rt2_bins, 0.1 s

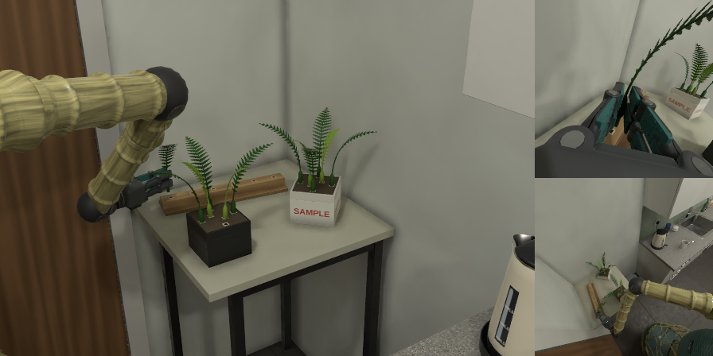R 786 161 108, 99 -10 1, -10 -99 -3, 12. Base. Camera -254 -1130 893, 68 59 -44, 64 -77 -3

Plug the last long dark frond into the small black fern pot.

0 121 122 142 129 133 129 254 128 128 128
